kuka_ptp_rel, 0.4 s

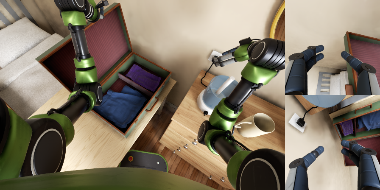R joints 14 22 135 2 -101 -135, 572 -274 483, 46 37 -81, -70 71 -7, 42, tips 0 -30 145, 12 29 146, -12 29 146. L joints 12 38 107 17 -106 12, 766 319 568, 98 8 -21, -17 -31 -93, 42, tips 0 30 146, 12 -29 147, -12 -29 147. Torso joints 752. Base. Head 8 62. Camera 99 9 938, 46 7 -88, 14 -99 0

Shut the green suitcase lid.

R: GRIP(42.5)
L: PTP_REL {A1 5.61, A2 0.57, A3 0.12, A4 3.05, A5 0.30, A6 -19.34}
L: GRIP(41.9)
